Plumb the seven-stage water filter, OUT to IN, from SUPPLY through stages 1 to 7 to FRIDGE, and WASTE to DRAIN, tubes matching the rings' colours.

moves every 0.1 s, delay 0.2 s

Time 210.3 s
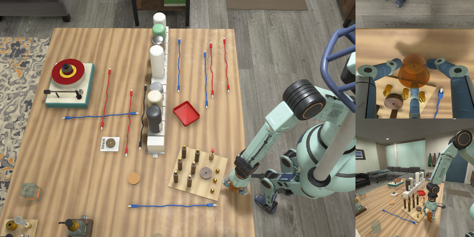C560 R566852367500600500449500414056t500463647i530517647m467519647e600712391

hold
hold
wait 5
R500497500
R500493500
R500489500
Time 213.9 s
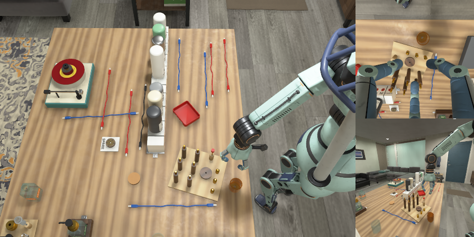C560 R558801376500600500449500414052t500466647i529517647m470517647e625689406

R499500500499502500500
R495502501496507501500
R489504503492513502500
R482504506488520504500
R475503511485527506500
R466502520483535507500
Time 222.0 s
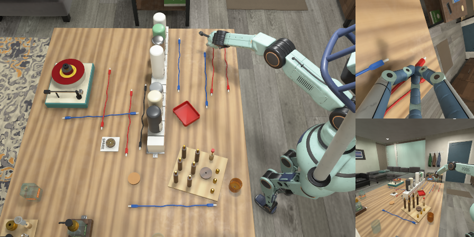C560 R548844579489574566579466552000t500493648i502503647m493506648e608758480

Ri497498495m513492490
Ri494496493m514491489
Rm515490489
Rm515490488
hold
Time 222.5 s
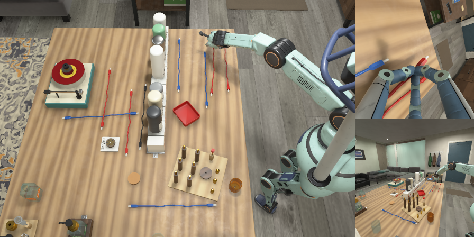C560 R548845579489574566579466552000t500493645i504503644m492506646e608758480

hold
R500494499501499500500m516489488
R500487498502498501500
R500475497504496501500
R500465496507495501500
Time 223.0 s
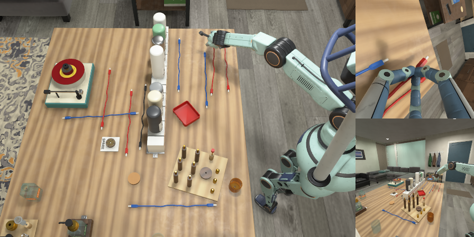C560 R548843579488573567578466552000t500493645i503504643m492507646e608757480

R500455494509493502500
R500449493509492503500
R500447493509492503500
R500446493510492503500
R500445493511492503500
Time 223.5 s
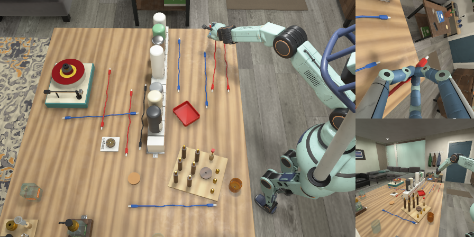C560 R547820576477563574573461556000t500493645i504504643m492507646e612737476

R500445493510491504500
R500450491509491504500
R501456486508490504500
R501466476507487503500
R502478466504485502500
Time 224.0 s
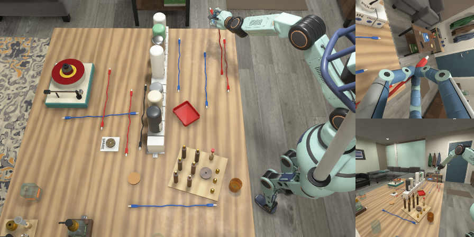C560 R547791572460546579567455560000t500493645i504504643m492507646e620716468

R502489456502483502500
R503497449501481501500
R502501447501480501500
R502502444500480501500
R502502444500480501500
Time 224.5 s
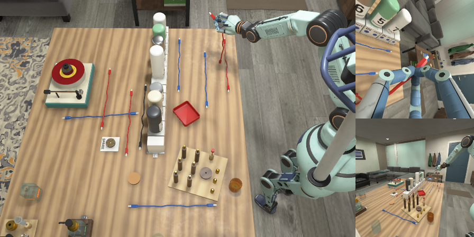C560 R548783550437540566548453574000t500493645i504504643m492507646e630701459

R502501446500480501500
R503501446500479500500
R503501446500479500500
R502501447500480501500
R502501446500480501500
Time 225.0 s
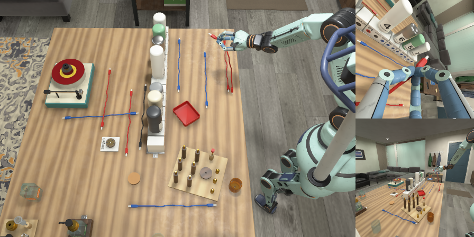C560 R549783519416538539519453586000t500493645i504504643m492507646e637693451

R502500447500480501500
R502500446500479501500
R502500446500479501500
R501501447500479501500
R500501448500480501500
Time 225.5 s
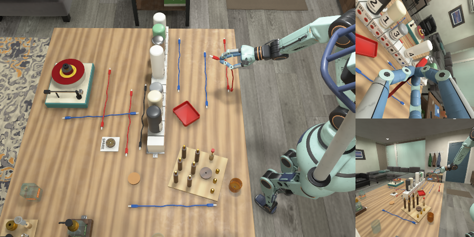C560 R550783489407537507488454588000t500493645i504504643m492507646e641689446

R497501450500480500500
R489503457501480497500
R480506464502479494500
R468509472504479490500
R461511479505480488500
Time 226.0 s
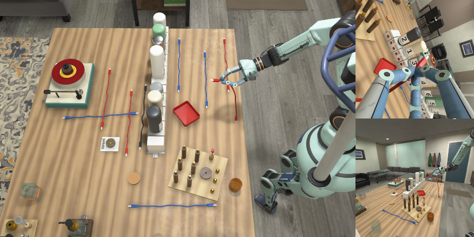C560 R548784461412539474456454577000t500493645i504504642m492507646e640688443

R457513482507481487500
R457515483507482487500
R461518483504487488500
R466524483499494490500
R473532482493503491500
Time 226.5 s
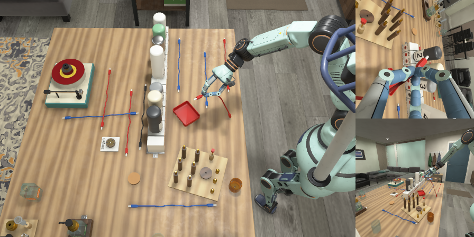C560 R527792449437561451423462551000t500493645i504504642m492507646e626696445

R479539481488510492500
R483542481485514493500
R485543482483516493500
R485545481482518493500
R485544482483518494500
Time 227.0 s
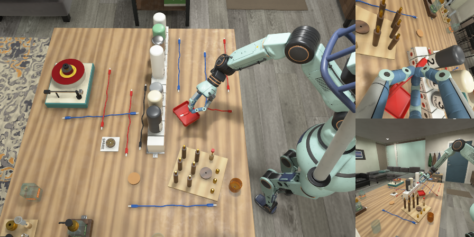C560 R515811439441561446426485565000t500493645i504504642m492507646e609709447

R486544482482517495500
R486544482482517495500
R486542482483516495500
R486541482485515496500
R489536483488512497500
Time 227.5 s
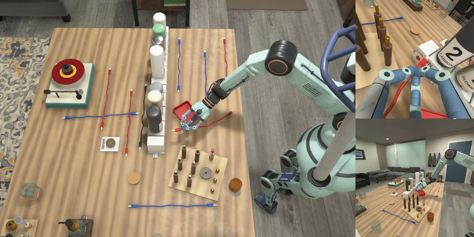C560 R506835429431550448450519585000t500493645i504504642m492507646e595727447

R491530484492509498500
R494523487496505499500
R496517489
R498511493
R499506496
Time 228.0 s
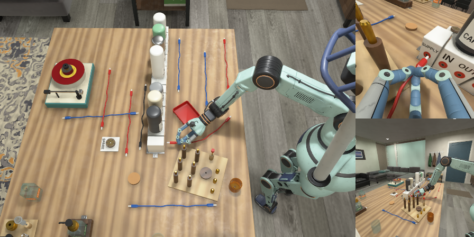C560 R501852420425546452465535587000t500493645i504504642m492507646e586744443

hold
hold
R500500500
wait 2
R499498501
R498496502
R497496502501499499500
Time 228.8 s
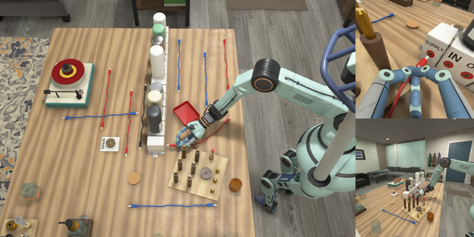C560 R500854419425546452465535587000t500493645i504504642m492507646e585747442

R497497501
R496499500
R496502499
R496504499
R496504500
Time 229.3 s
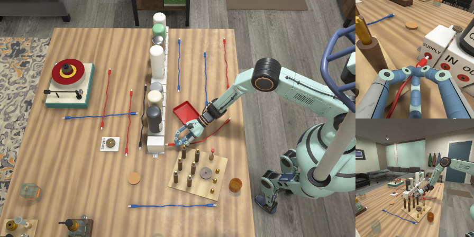C560 R499853419426547452465534587000t500493645i504504642m492507646e585746442

R495501500
R495498500
R494498501
R493499501m516489487
R492499501
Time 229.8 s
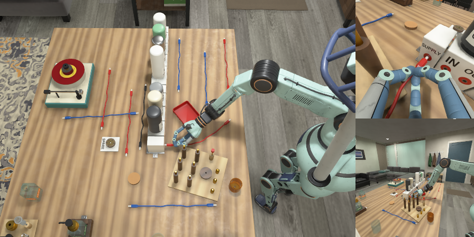C560 R497854419426547452465534587000t500493645i504504642m492507646e584748442

R491499500
R491500500m516488487
R491500500
R489500500
R488500500m517489487
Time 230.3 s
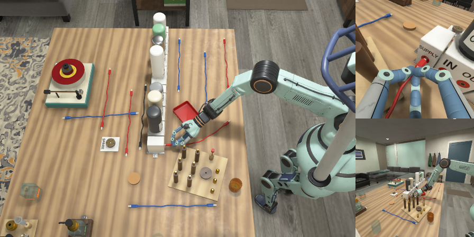C560 R495853419426547452465534587000t500493645i503503642m492507645e584749441

R487499499
R486499499m518490486
R485499500m519490486
R487500500
R485500500i496495497m520491486
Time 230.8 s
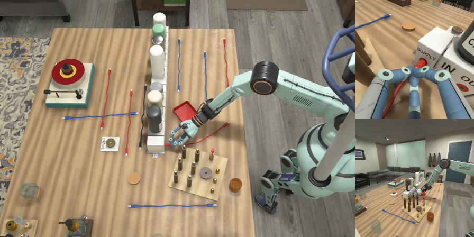C560 R492853419426547451465534587000t500492645i502503641m490504644e584750441

R484500499i494493496m522492485
R498502500500500500500i493490494m523493485
R499502499t500516491i492488493
Rt500515492i496493496
Rt500522487i497495497
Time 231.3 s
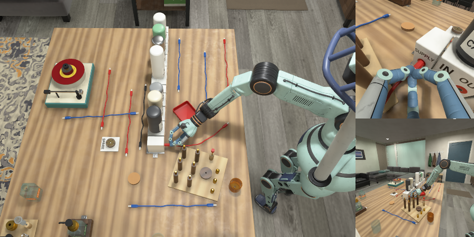C560 R492854420427548451464535587000t500491645i499502640m488501643e584750441

R496501499t500524485i498496497
Ri498497498m523494485
R499501500
R501501500
R501501500i498495498
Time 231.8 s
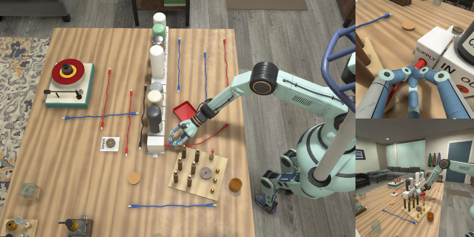C560 R492854419427547451464535587000t500493645i500503640m489503643e584750441

R502501500
hold
hold
hold
hold
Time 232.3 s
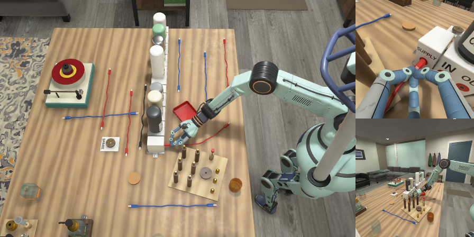C560 R493854419427547451464535587000t500495645i500505641m489504643e584750441

Rt500492500i521508507m491508504
R499501501t500466501i536516506m478516504
R499500501t500461500m475519504
Rt500467500i521509502m481513502
R500498501t500494500i504502500m495503500
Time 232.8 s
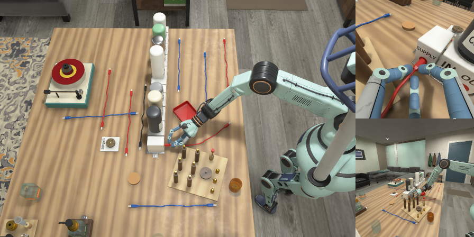C560 R493854420427547451464535587031t500478646i520513646m479512646e584750441

R501498503t500506501i498498500
R502495505500502500500t500509501m501499500
R503489506501504500500i498499500m501498500
R506482508503509500500
R508478510505514500500m501499500
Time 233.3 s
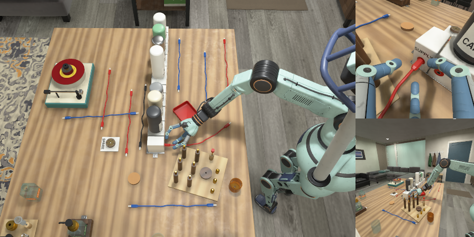C560 R493852421426548453466534588055t500465646i530517647m469518647e584748442

R511477514506519500500
R513481519507523500500
R516488524507524499500
R517494528507525497500
R517497531507525496500
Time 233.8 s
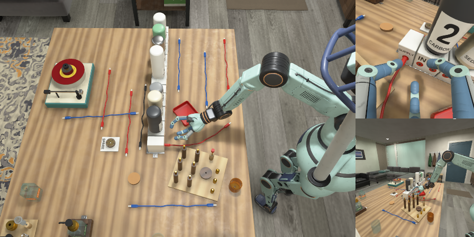C560 R499841430416551484496525597052t500466646i530517647m470517647e589732437

R517498532507525496500
R517499532507525495500
R517499533506526494500
R516498532505526494500
R516498530505526494500
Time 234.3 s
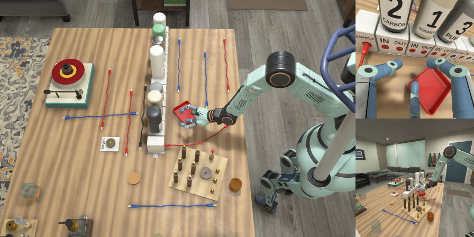C560 R508840448423557528541512591052t500466646i529517647m470517647e591724431

R518498523504525493500
R520499513503525492500
R523498500502526492500
R526499489502525492500
R528499481501525492500
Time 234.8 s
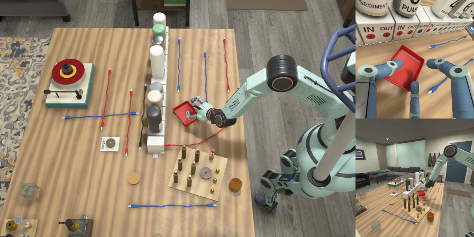C560 R520839461451562561577499563052t500466646i529517647m470517647e591723426

R529499478499525492500
R528499478498525492500
R528499478498526492500
R529499477497526493500
R529499478496526493500
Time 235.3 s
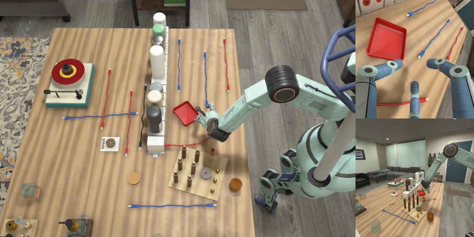C560 R536839451492567574596486523052t500466646i529517647m470517647e589723415

R526501482495525494500
R522505486494525494500
R516511493494525495500
R509516498494524496500
R505518502494522496500
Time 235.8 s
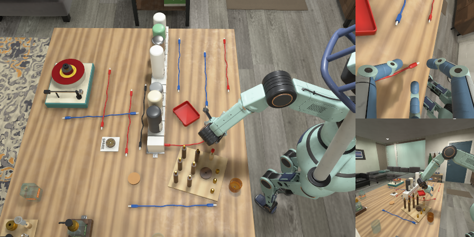C560 R552840441532572562595475480052t500466646i529517647m470517647e587727412

R503516504494519497500
R502513503496513499500
R501507502498507500500
R500503501499503500500
hold
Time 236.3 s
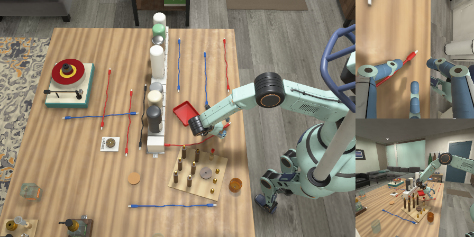C560 R555848441553574540582467453052t500466646i529517647m470517647e583738419

hold
hold
R501505502t500504500i495497500m505497500
R503510504500499500500
R504515506500498500500t500504500
R504518507500497500500t500504500i495497500m505497500
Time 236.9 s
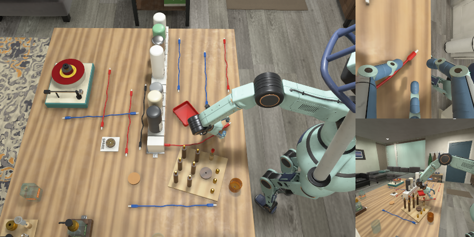C560 R555849441554575539581467452051t500466646i529517647m471517647e582740420

R504519507t500504500i495497500m505497500
R503518506501498500500t500504500i495497500m505497500
R502513504t500504501i495497500m505497500
R501509502t500504501i495497500m505497500
R500506501t500505500i495497500m505497500
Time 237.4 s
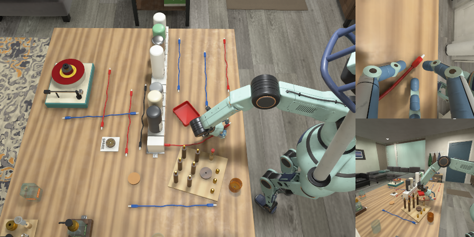C560 R557858445553574541583467454035t500473646i521512647m479512647e581745421

R501505500t500505500i495497500m505497500
R502505499t500504501i495497500m505497500
R502505499t500503501i495497500m505497500
Rt500502501i495497500m504497500
Rt500502501i495497500m504497500
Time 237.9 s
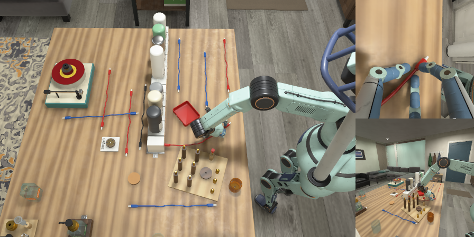C560 R557861446552574542583467455017t500483645i515508647m486509647e580747421

Rt500502502i495497500m504497500
Rt500502502i495497500m504497500
Rt500503501i494497499m505496499
Rt500504500i494496499m506496499
R502499500t500505500i494496499m506495499
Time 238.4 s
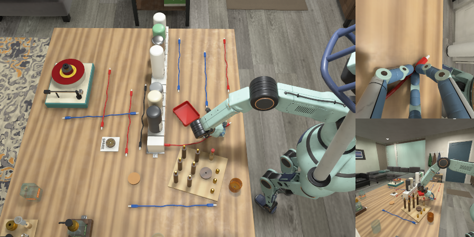C560 R557861446552574542583467455005t500489646i508505648m491506648e580747421

R502494500t500501500i494497499m502497498
R501486500t500516491i480489486m521486485
R500478500t500528482i468482471m535479469
R500473500t500523487i474485478m529482477
R500471500t500520488i476486480m527483479
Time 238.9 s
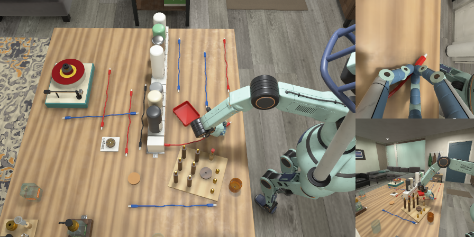C560 R557858446552574542583467455000t500491647i503502648m492506648e581744421

R500475500
R500482500
R500491500
hold
hold
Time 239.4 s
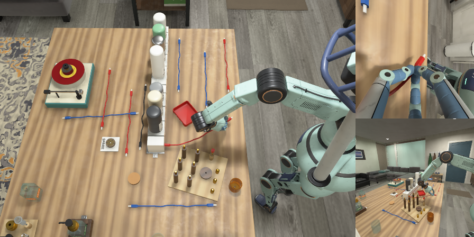C560 R557845446552574542583467455000t500492647i503502647m493506648e584734421

Rt500511493i492495492m511492491
Rt500514490i499499496
Rt500514491
Ri496497494m512491490
Ri494496493m513490489
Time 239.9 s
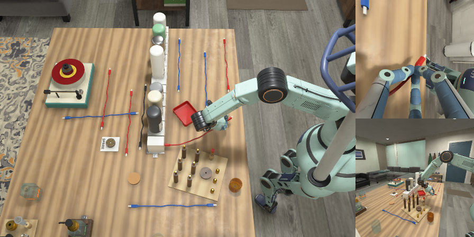C560 R557844446552574542583467455000t500492646i504503646m493506648e584734421

hold
Rm514488488
hold
Rm515488488
hold
hold
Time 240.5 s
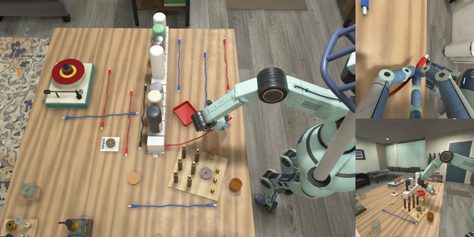C560 R557844446552574542583467455000t500494645i503504643m493508646e584734421

R499500500500498500500
R496500500500495500500
R492500501500489499500
R489500501500484499500
R485500501501479500500
R483499502501477500500
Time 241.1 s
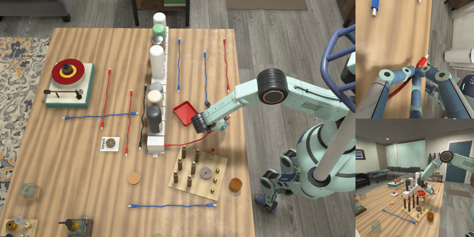C560 R555844446548574548587466465000t500494645i503504643m493508646e584734420

R483499502501475499500
R483500502501475499500
R482500502501475500500
R482499503501475500500
R483499503501476500500
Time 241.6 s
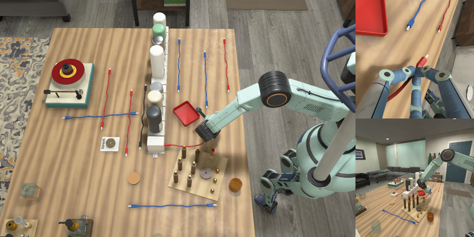C560 R545844448524572565594465505000t500494645i503504643m493508646e585731415

R484500503501476500500
R483500503501475501500
R483499503501475501500
R483499503501476500500
R483499503501476500500
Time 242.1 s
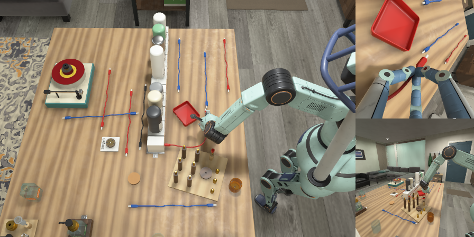C560 R534844449491571570581465546000t500494645i503504643m493508646e587727414

R483500502501475501500
R483500502501475501500
R483500502501475501500
R482500502501475501500
R482500502501476501500
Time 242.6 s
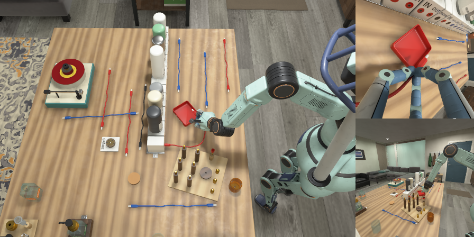C560 R524844450460570560553464577000t500494645i503504643m493508646e590723418

R482500502501476501500
R482499502501475501500
R482499502500474501500
R481499502500474501500
R481500502500475502500
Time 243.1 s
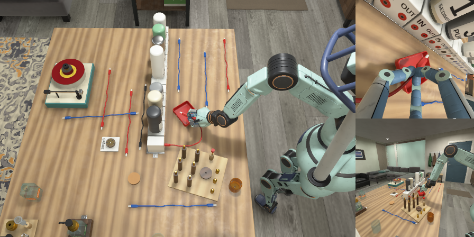C560 R514844451437568537513463592000t500494645i503504643m493508646e592722427

R483502502500478502500
R485505502500481501500
R488510501500485500500
R491515501500490500500
R494517499500495501500
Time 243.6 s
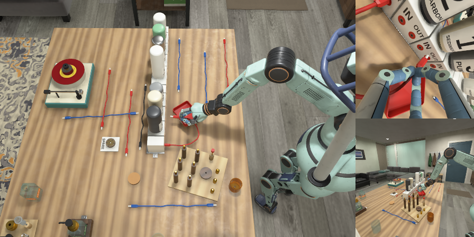C560 R505845451427567509477463590000t500494645i503504643m493508646e592726438

R496515499500498501500
R498511500
R499507500
hold
hold
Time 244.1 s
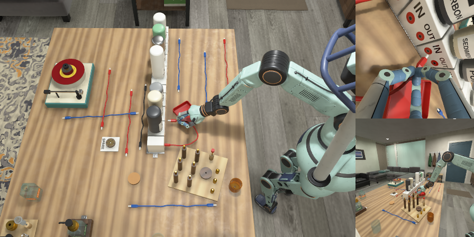C560 R502853451426567504471463588000t500494645i503504643m493508646e589733441

hold
hold
R498500500
R497499498
R496499497
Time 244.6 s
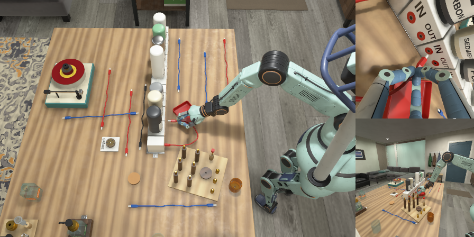C560 R502853451426567504471463588000t500494645i503504642m493508646e589734441

R495499497
R495500498500499499500
R496501499
R496502501
R496503502
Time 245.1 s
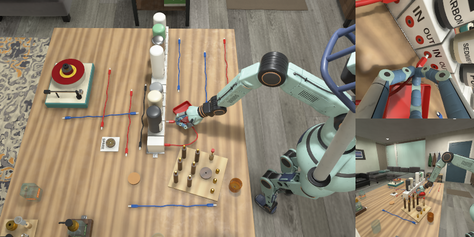C560 R500853450426568504470463588000t500494645i503504642m493508646e589734440

R495502502
R495500500
R495498499
R494498499
R492499500
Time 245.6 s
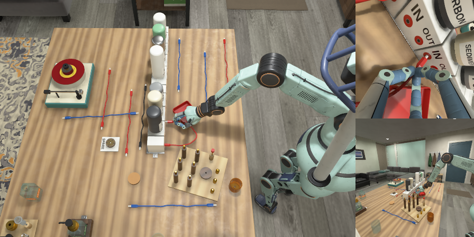C560 R498854450427568503470463588000t500494645i503504642m493508646e588736440

R491499500
R491500500
R491499500
R489499500i495495496m515487488
R488499500
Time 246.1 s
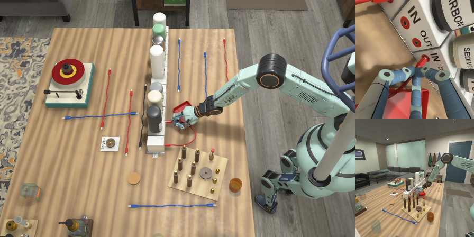C560 R496854450427568503470463588000t500494645i503504642m493508646e587737439

R487499500m516488487
R486499500
R486500499m518491487
R484499499m519491486
R483499500i495494497
